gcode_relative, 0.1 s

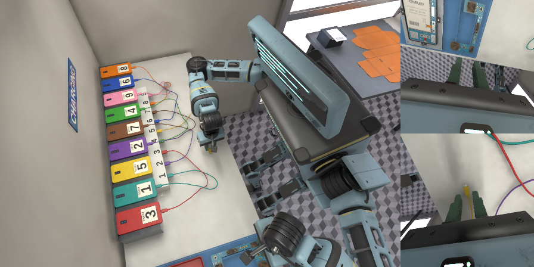R 377 -118 901, 0 1 -100, 100 6 0, 23. L 370 343 1092, 1 2 -100, -2 -100 -2, 23. Base. Camera 569 370 1857, -15 -51 -85, -96 29 0

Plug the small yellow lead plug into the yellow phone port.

T1 G91 G1 X-1.2 Y-1.5 Z-12.9
